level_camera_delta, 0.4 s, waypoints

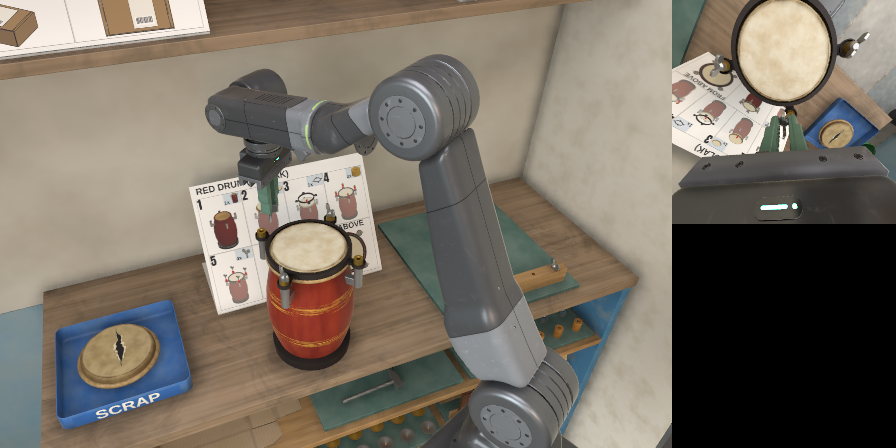R -124 628 864, 1 100 0, -43 0 -90, 12. Base. Camera 967, 0 62 79, 100 0 0

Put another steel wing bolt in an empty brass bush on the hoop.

R479507497500494500488 B500500500
